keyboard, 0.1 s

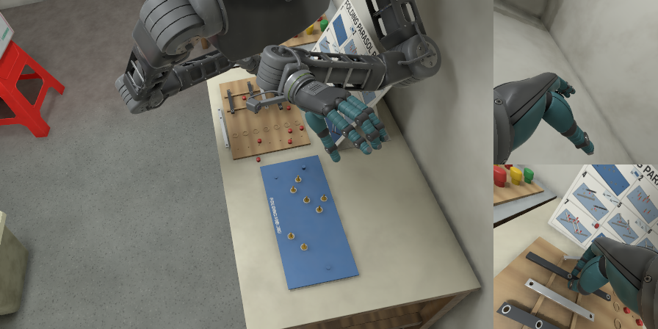R -13 1004 1020, 0 100 0, 99 0 17, 3, tips 15 33 124, 16 57 125, 6 44 72, -10 40 64. L 113 543 391, 47 55 -69, -31 84 45, 96, tips 15 12 123, 21 -106 124, 4 -106 125, -13 -107 122. Base. Camera 1048, -9 82 57, 99 11 0

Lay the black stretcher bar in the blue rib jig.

R> r5 x3
